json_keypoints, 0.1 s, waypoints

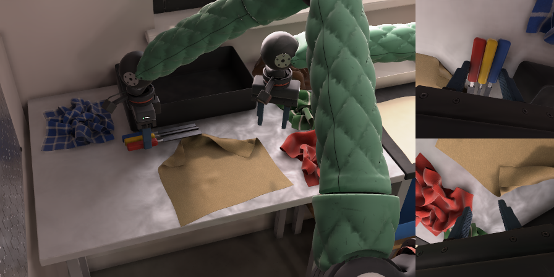R 665 263 92, 0 0 -100, 31 95 0, 50. L 696 590 40, 0 0 -100, 98 21 0, 54. Camera -356 519 943, 75 -7 -66, -9 -100 0
{"right": {"points": [665.2, 262.2, 212.2, 654.6, 229.3, 92.1, 676.3, 295.9, 92.3]}, "left": {"points": [696.2, 590.0, 160.3, 732.3, 597.2, 40.2, 659.9, 581.8, 40.4]}}

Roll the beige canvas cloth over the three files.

{"right": {"points": [664.5, 262.0, 212.3, 654.0, 228.6, 92.2, 675.6, 296.1, 92.4]}, "left": {"points": [697.7, 588.0, 138.5, 714.7, 591.2, 18.6, 681.3, 584.0, 18.5]}}
